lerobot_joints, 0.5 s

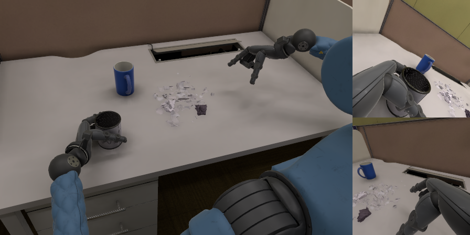R joints 89 46 -69 97 -106 51 -123, 667 -130 867, -4 58 -81, 100 8 0, 70, tips 17 -13 122, 29 103 125, 6 44 75, -13 40 67. L joints 19 55 0 98 103 -38 27, 611 361 813, 26 -89 -38, -96 -28 0, 96, tips 17 13 122, 29 -106 123, 6 -107 125, -18 -107 121. Torso joints 183. Camera -43 479 1449, 66 -34 -67, -41 -91 5
{"right_j1.pos": 88.7, "right_j2.pos": 46.1, "right_j3.pos": -69.2, "right_j4.pos": 96.9, "right_j5.pos": -105.6, "right_j6.pos": 50.9, "right_j7.pos": -122.7, "right_grip.pos": 73, "right_thumb_x.pos": 17.1, "right_thumb_y.pos": -12.9, "right_thumb_z.pos": 121.9, "right_index_x.pos": 28.7, "right_index_y.pos": 102.8, "right_index_z.pos": 124.6, "right_middle_x.pos": 5.6, "right_middle_y.pos": 43.9, "right_middle_z.pos": 74.6, "right_ring_x.pos": -13.1, "right_ring_y.pos": 40.2, "right_ring_z.pos": 66.7, "left_j1.pos": 18.8, "left_j2.pos": 55.3, "left_j3.pos": 0.3, "left_j4.pos": 97.6, "left_j5.pos": 102.8, "left_j6.pos": -38.2, "left_j7.pos": 27.2, "left_grip.pos": 100, "left_thumb_x.pos": 16.6, "left_thumb_y.pos": 12.7, "left_thumb_z.pos": 121.6, "left_index_x.pos": 29.1, "left_index_y.pos": -106.1, "left_index_z.pos": 123.4, "left_middle_x.pos": 5.6, "left_middle_y.pos": -106.7, "left_middle_z.pos": 124.7, "left_ring_x.pos": -18.0, "left_ring_y.pos": -106.6, "left_ring_z.pos": 120.6, "t1.pos": 182.7}

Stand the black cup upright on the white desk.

{"right_j1.pos": 88.6, "right_j2.pos": 46.1, "right_j3.pos": -69.2, "right_j4.pos": 96.8, "right_j5.pos": -105.6, "right_j6.pos": 50.9, "right_j7.pos": -122.8, "right_grip.pos": 73, "right_thumb_x.pos": 16.9, "right_thumb_y.pos": -12.3, "right_thumb_z.pos": 122.0, "right_index_x.pos": 29.0, "right_index_y.pos": 105.4, "right_index_z.pos": 123.6, "right_middle_x.pos": 5.6, "right_middle_y.pos": 43.9, "right_middle_z.pos": 74.7, "right_ring_x.pos": -13.3, "right_ring_y.pos": 40.2, "right_ring_z.pos": 66.5, "left_j1.pos": 14.7, "left_j2.pos": 58.5, "left_j3.pos": 9.5, "left_j4.pos": 92.7, "left_j5.pos": 112.2, "left_j6.pos": -45.5, "left_j7.pos": 19.8, "left_grip.pos": 100, "left_thumb_x.pos": 16.7, "left_thumb_y.pos": 12.9, "left_thumb_z.pos": 122.4, "left_index_x.pos": 28.8, "left_index_y.pos": -105.8, "left_index_z.pos": 123.4, "left_middle_x.pos": 5.6, "left_middle_y.pos": -106.0, "left_middle_z.pos": 124.7, "left_ring_x.pos": -18.1, "left_ring_y.pos": -106.5, "left_ring_z.pos": 120.6, "t1.pos": 183.2}
